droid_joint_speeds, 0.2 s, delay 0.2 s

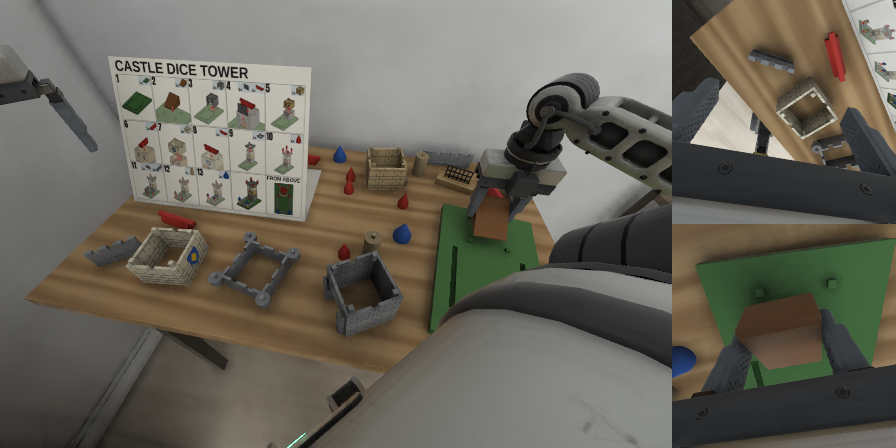R joints 117 120 -112 123 -100 98 52, 219 -486 70, 0 0 -100, -74 -67 0, 58. L joints 108 7 -108 35 113 -96 26, 599 131 220, 0 0 -100, 0 -100 0, 110. Torso joints 354. Base. Head -34 49. Camera 105 -44 424, 55 -37 -75, -56 -83 0

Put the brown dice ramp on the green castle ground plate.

[0.08, 0.07, -0.07, -0.02, -0.08, 0.00, 0.01, 0.57, 0.00, -0.01, 0.00, -0.02, 0.00, 0.00, -0.01, 0.00, -0.001, 0.000, 0.000, 0.00, 0.00, 0.00]
